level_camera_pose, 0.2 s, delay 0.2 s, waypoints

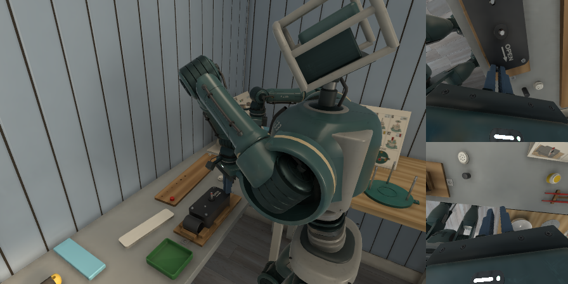R 192 466 1001, 0 100 0, 22 0 98, 15. L 59 559 766, -1 100 0, -43 -1 90, 8. Base. Camera 1494, 0 43 90, 100 -1 0
R548617500500600500522500598015 L515640442499600500457499590008 B500500500

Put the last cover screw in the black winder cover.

R548616500500600500522500598015 L515641442500600500457500591000
